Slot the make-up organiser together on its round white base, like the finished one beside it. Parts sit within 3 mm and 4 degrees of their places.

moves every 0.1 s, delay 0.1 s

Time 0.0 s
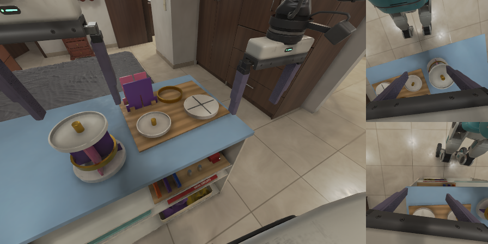C546 R551568331500600500406500466128e611497286 L450549306500600500406500466128e401494251 E481545

hold
B501500503
B503500512
B505500523
B507500535
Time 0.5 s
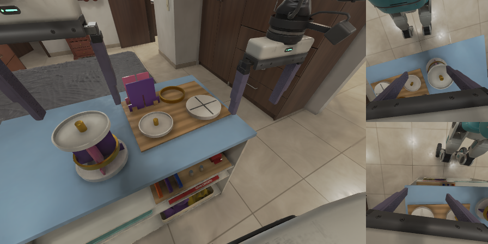C546 R551568331500600500406500466128e611497287 L450549306500600500406500466128e401494251 E481545

R499500500 L499500500 B510500545
B512501555
R499500501 B514501562
L499500499 B515501568
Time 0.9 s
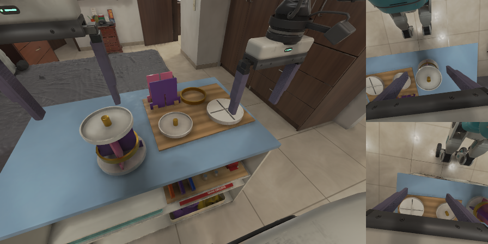C546 R551568332500600500406500466128e611497287 L450549306500600500406500466128e401494250 E481545

R499500500 L499500499 B516501573
B516501576
R499500500 B516501576
B516501575
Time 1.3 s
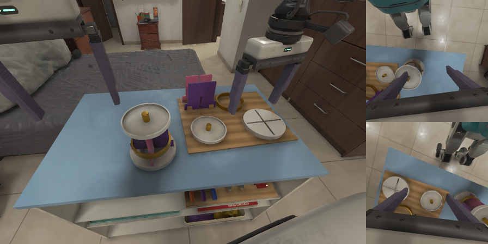C546 R550568332500600500406500466128e613497283 L450549306500600500406500466128e402495252 E481545

B516501573
B515501569
B514501562
B512501554
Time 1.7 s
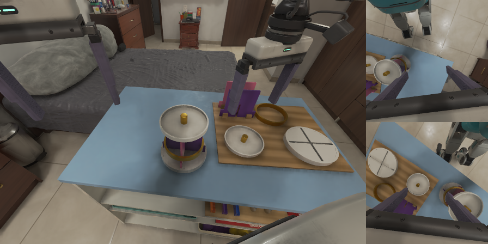C546 R550568332500600500406500466128e612497283 L450549306500600500406500466128e402495252 E481545

L501500500 B510501545
R501500500 B508500536
B505500525
B502500513
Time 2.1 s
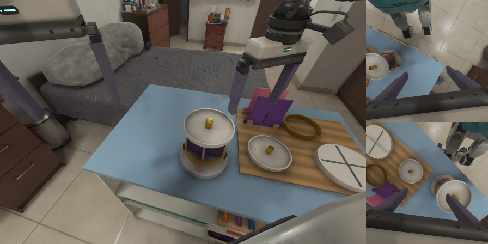C546 R550568332500600500406500466128e611497285 L450549306500600500406500466128e402495251 E481545

R502500499 L501500500
hold
L501500501
hold
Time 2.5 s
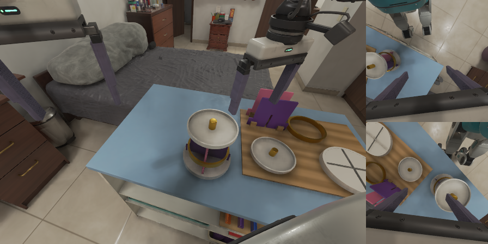C546 R551568332500600500406500466128e611497287 L450549306500600500406500466128e401495251 E481545

hold
hold
E498500
E481498
E452496
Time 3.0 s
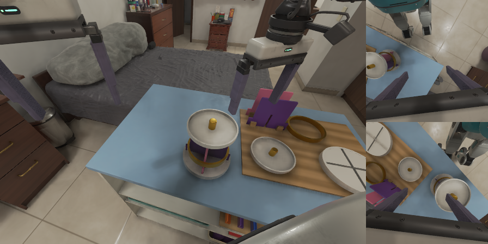C546 R550568332500600500406500466128e610497287 L450549306500600500406500466128e401495250 E480545

E420493
E400491
E399490
E419492
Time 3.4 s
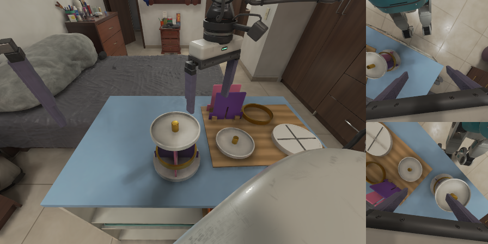C544 R513569342500600500423500437128e585498320 L427549285500600500423500437128e400495216 E461543

E451495
hold
hold
hold
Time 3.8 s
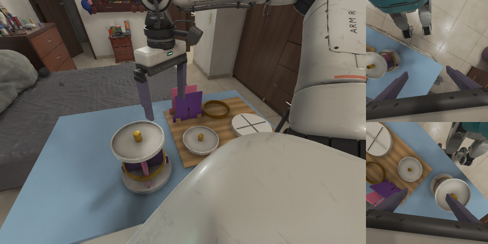C542 R488569342500600500439500421128e563498336 L416550266500600500439500421128e405496193 E448542

hold
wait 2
R502500507500506500460
R503500516500514500460
R505499524500521500460
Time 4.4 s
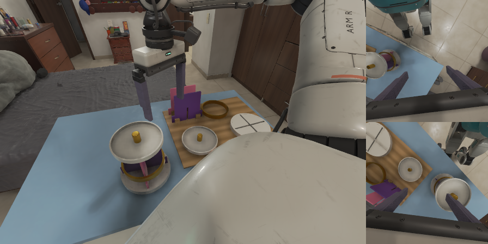C542 R488569343500600500436500423128e563498336 L416550266500600500439500421128e405496193 E448542

R506498530500526500500
R507498533500529500500
R507499534501529500460
R507498534501529500460
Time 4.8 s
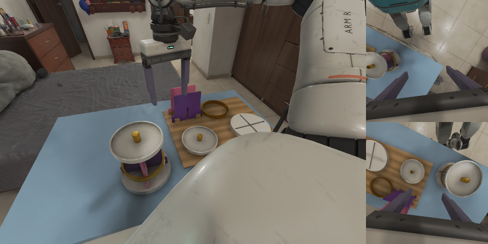C542 R491568357500600499409499457088e563499336 L416550266500600500439500421128e405496193 E448542

R507498533500529500460
R507498533500529499461
R507498533501529499500
R506498533501529500500
